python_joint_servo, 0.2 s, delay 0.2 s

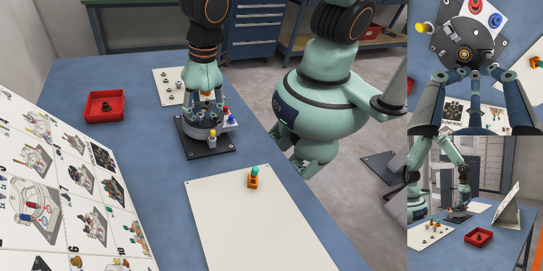R joints -14 21 114 -2 39 -75, 424 104 106, 0 0 -100, -1 100 0, 18, tips 0 -17 146, 16 8 146, -14 9 146. Torso joints 298. Base. Camera 565 538 453, -25 -69 -68, -95 30 4
arm.servo_j([-0.238, 0.369, 1.983, -0.042, 0.680, -1.314])
arm.gripper.move(0.018)
arm.move_thumb(0.000, -0.017, 0.146)
arm.move_index(0.016, 0.008, 0.146)
arm.move_middle(-0.014, 0.009, 0.146)
torso.move(0.298)
base.move(0.000, 0.000, 0.000)

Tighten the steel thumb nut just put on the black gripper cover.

arm.servo_j([-0.239, 0.368, 1.981, -0.047, 0.685, -0.346])
arm.gripper.move(0.004)
arm.move_thumb(0.000, -0.002, 0.139)
arm.move_index(-0.003, -0.001, 0.134)
arm.move_middle(0.004, -0.004, 0.134)
